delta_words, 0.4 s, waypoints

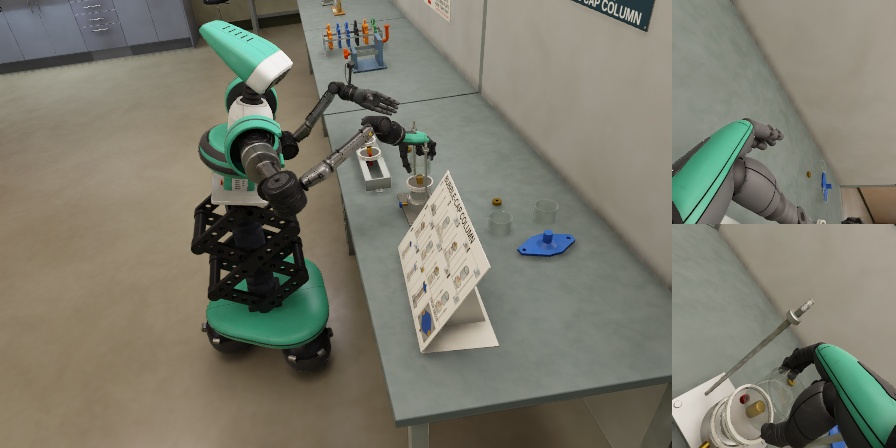R 176 768 1357, 22 97 2, 84 -20 51, 64, tips 15 7 125, 23 85 126, 6 85 125, -10 42 56, -22 42 51. L 101 741 1785, 42 -4 -91, -83 -41 -37, 96, tips 15 12 123, 21 -106 124, 4 -106 125, -13 -107 122, -28 -104 102. Base. Camera 1740, -6 58 81, 99 11 0

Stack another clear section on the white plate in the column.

R right 2 down 32 near 2 tipleft 1 close 14t501523498i499491500m500486498r500500500l500500500 L right 0 B500500500
